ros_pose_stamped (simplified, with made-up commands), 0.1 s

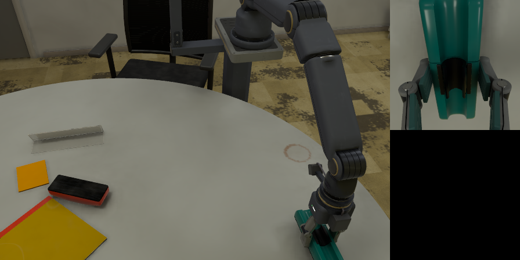R 678 9 51, -1 0 -100, 0 100 0, 50. Camera 1088 -329 744, -76 12 -64, 16 99 0
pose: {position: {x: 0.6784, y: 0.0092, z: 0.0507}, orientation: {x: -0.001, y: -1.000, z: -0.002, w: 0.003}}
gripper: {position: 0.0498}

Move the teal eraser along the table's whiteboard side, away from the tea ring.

pose: {position: {x: 0.6782, y: 0.0092, z: 0.0313}, orientation: {x: -0.001, y: -1.000, z: -0.001, w: -0.001}}
gripper: {position: 0.0400}
